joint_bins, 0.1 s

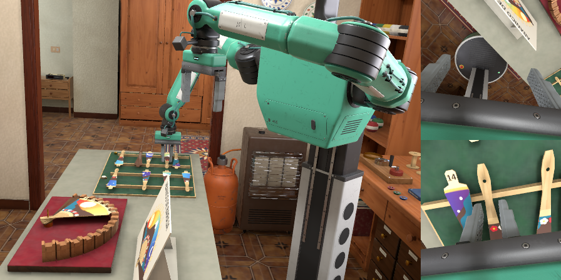R joints 57 114 -123 104 -90 25 -67, 86 -679 44, 0 -1 -100, 80 -61 1, 23. L joints 106 17 -86 99 107 -97 83, 498 -8 460, 0 0 -100, 0 -100 0, 110. Torso joints 752. Base. Camera 1213 806 672, -65 -70 -27, -74 66 7

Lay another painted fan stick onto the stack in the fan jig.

132 125 122 125 128 126 128 52 128 128 128 128 128 128 128 255 128 128 128 128
